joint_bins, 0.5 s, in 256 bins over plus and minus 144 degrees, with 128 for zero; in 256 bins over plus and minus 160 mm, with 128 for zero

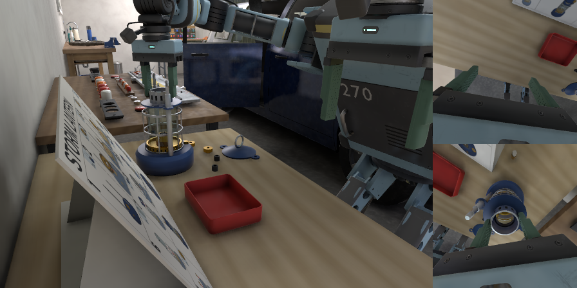R joints 137 40 -100 84 -76 93 2, 575 -252 197, -1 0 -100, 66 -75 -1, 57. L joints 130 49 -78 107 -77 106 -119, 476 242 238, 0 0 -100, 0 -100 0, 110. Torso joints 372. Base. Camera 810 469 349, -44 -82 -36, -88 48 0

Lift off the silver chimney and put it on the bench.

130 127 129 127 129 130 128 104 128 128 128 128 128 128 128 255 128 128 128 128
